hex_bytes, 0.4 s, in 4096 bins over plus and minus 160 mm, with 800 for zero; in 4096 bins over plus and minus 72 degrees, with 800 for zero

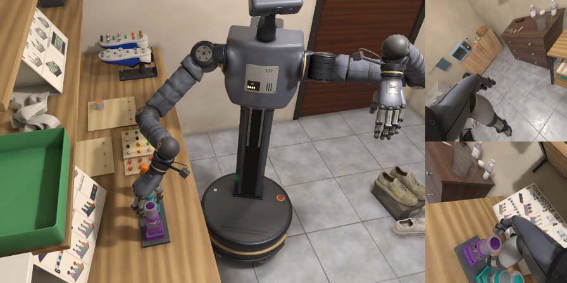R -203 1015 779, -2 100 -1, -72 -2 -69, 56, tips 15 11 124, 24 82 126, 6 82 125, -10 40 66, -21 39 59. L 499 713 866, 0 100 0, 15 0 99, 96, tips 15 12 123, 21 -106 124, 4 -106 125, -13 -107 122, -28 -104 102. Base. Camera 1184, 1 68 74, 100 -1 0

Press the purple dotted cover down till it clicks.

8037FA80F80080080085E7FD84F8008007BE8008017BE800800800800800800800800800800800800800000800800800800800800800800800800800800800800800800800800
